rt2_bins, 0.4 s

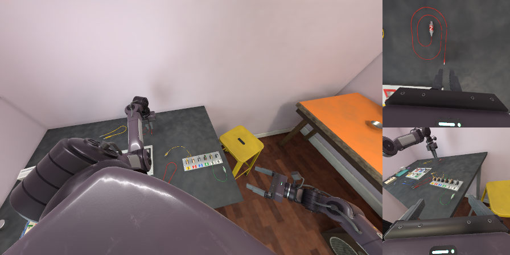R 440 -99 917, 3 92 -39, 97 -13 -22, 110. L 416 574 861, -2 -1 -100, 69 -72 0, 16. Base. Camera 119 42 1537, 52 34 -78, 55 -84 0

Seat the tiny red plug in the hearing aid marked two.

0 128 128 128 128 128 128 0 130 137 114 119 137 128 219 128 128 128
